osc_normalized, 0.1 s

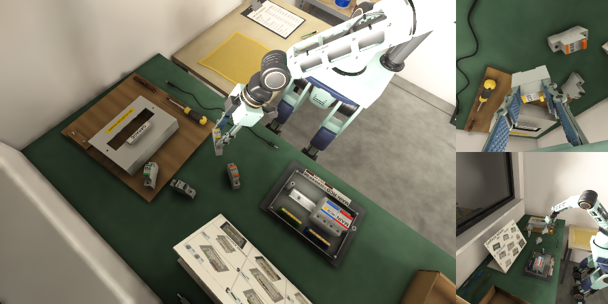R 554 -166 142, 32 -27 -91, 65 76 0, 43. Base. Camera 830 46 755, -36 -23 -91, -63 77 6

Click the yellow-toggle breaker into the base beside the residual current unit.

[0.000, 0.025, 0.114, 0.002, 0.000, 0.043, 0.51, 0.000, 0.000, 0.000]
